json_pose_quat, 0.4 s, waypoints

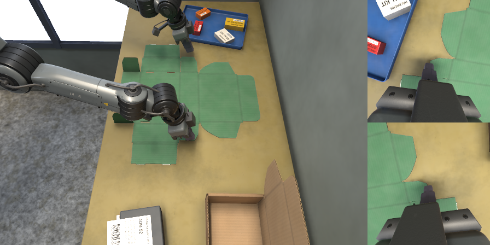R 674 -153 55, 33 10 -94, 30 -96 1, 0. L 555 225 55, 32 10 -94, 29 -96 0, 0. Base. Camera 776 -534 800, -16 49 -86, 95 31 0
{"right": {"position": [0.674, -0.153, 0.055], "rotation": [0.023, -0.974, -0.148, -0.171], "gripper": 0.000}, "left": {"position": [0.555, 0.225, 0.055], "rotation": [0.025, -0.974, -0.145, -0.170], "gripper": 0.000}, "base": [0.000, 0.000, 0.000]}

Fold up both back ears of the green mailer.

{"right": {"position": [0.676, -0.165, 0.023], "rotation": [0.025, -0.974, -0.147, -0.171]}, "left": {"position": [0.551, 0.236, 0.023], "rotation": [0.023, -0.974, -0.146, -0.170]}}
